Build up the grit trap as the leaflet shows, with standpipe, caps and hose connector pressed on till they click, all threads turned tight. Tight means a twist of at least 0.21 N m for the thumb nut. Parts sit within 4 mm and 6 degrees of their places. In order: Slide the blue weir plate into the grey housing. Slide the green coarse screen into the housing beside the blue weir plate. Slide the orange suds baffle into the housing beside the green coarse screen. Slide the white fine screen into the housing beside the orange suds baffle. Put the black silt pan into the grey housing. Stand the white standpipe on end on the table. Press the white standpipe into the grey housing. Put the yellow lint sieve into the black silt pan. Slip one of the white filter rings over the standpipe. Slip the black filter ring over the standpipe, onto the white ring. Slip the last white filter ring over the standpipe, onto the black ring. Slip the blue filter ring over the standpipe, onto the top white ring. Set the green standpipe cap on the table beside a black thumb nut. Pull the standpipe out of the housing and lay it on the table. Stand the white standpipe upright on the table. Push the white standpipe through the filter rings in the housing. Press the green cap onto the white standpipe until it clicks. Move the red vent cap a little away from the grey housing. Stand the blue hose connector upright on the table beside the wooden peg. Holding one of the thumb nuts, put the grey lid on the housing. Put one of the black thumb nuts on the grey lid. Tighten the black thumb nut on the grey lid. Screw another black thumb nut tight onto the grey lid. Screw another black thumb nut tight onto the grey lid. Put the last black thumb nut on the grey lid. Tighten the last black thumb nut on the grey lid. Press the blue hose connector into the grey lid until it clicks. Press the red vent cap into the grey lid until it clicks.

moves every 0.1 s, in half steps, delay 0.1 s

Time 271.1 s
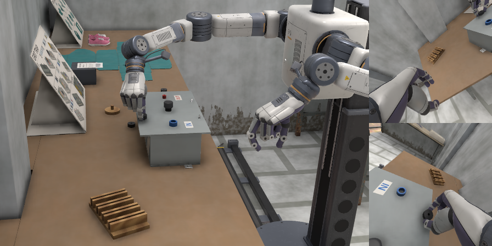C524 R468656617512599498492499400012t516527625i515564626m507545563r490542556l478542551e513603704 L555635527500600500598500518042t515482624i524424626m507425626r490460566l478460559e658608529

hold
Rt500508498i501492498
Rt499500500i500499500
Rt500498500i500502500
Rt500496500i500504500
Rt500490500i500511500m500500502r500499502l500499501
Ri500511500m500499507r500497503l501498505
Rt500495500i500507500m500498508r500499506l500499503
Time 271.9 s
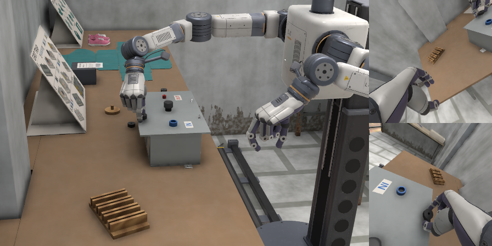C524 R468657617512599499492500400023t515521625i515572626m507545564r490541557l478541552e513603704 L555635527500600500598500518042t515482624i524424626m507425626r490460566l478460559e658608529

Ri500501500m499499507r500499504l501499505
Rm499500505r500500503l500499504
Rr500500502
Rr500500502l500499502
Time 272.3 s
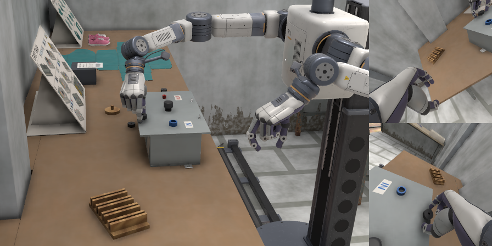C524 R468657617512599499492500400027t515518625i515576626m506543573r490540562l478540558e513603704 L555635527500600500598500518042t515482624i524424626m507425626r490460566l478460559e658608529

Rr500500502
Rr500500502l501500501
Rm500500501
R500494500501500502500r500500502
R503484500501500507500
R503478500501500510500e497472518 Le499500498
